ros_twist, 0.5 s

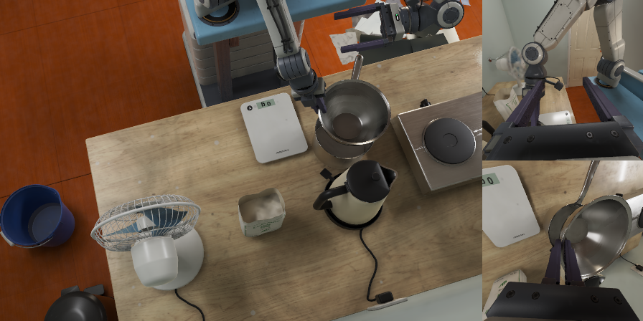R 680 3 223, 14 37 -92, 31 86 40, 6. L 586 60 427, -16 -97 -15, -98 15 9, 80. Camera 1165 -350 1365, -33 8 -94, 28 96 -1

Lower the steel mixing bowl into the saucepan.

right_twist: {linear: {x: 0.009, y: -0.009, z: -0.084}, angular: {x: -0.01, y: 0.02, z: 0.00}}
right_gripper: {position: 0.000}
left_twist: {linear: {x: 0.000, y: 0.000, z: 0.000}, angular: {x: 0.00, y: 0.00, z: 0.00}}
left_gripper: {position: 0.080}
